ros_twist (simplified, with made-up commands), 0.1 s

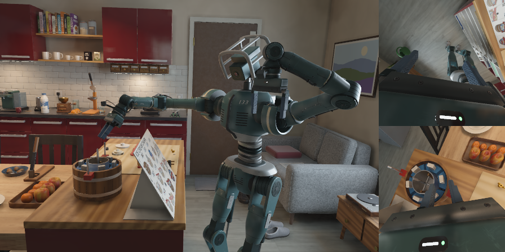R 655 -352 240, 64 2 -77, -5 -100 -6, 33. L 322 339 424, 0 0 -100, 0 -100 0, 110. Base. Camera 1154 917 564, -62 -76 -20, -78 63 3

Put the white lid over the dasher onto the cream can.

right_twist: {linear: {x: -0.137, y: -0.205, z: -0.037}, angular: {x: 0.12, y: 0.21, z: -0.45}}
right_gripper: {position: 0.046}
left_twist: {linear: {x: 0.000, y: 0.000, z: 0.000}, angular: {x: 0.00, y: 0.00, z: 0.00}}
left_gripper: {position: 0.110}
cmd_vel: {linear: {x: 0.000, y: 0.000}, angular: {z: 0.00}}
